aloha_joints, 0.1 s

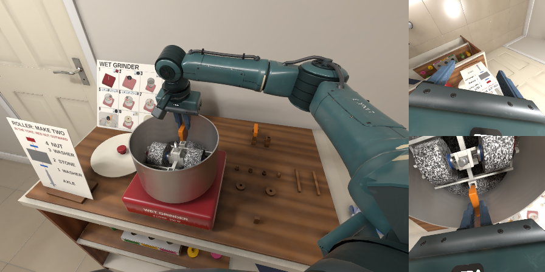R joints 86 35 -84 87 74 -93 -89, 551 -197 1063, 16 -13 -98, 64 77 0, 13. L joints 127 78 -102 126 87 -93 -25, 408 342 1216, 43 11 -90, 85 30 44, 96. Torso joints 495. Base. Camera 104 -38 1431, 67 -34 -66, -46 -89 0
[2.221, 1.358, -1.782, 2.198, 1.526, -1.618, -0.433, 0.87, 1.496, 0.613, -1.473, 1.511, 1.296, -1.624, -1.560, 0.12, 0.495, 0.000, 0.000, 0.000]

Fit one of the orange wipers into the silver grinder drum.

[2.221, 1.358, -1.782, 2.198, 1.526, -1.618, -0.433, 0.87, 1.495, 0.614, -1.475, 1.519, 1.287, -1.621, -1.553, 0.00, 0.495, 0.000, 0.000, 0.000]
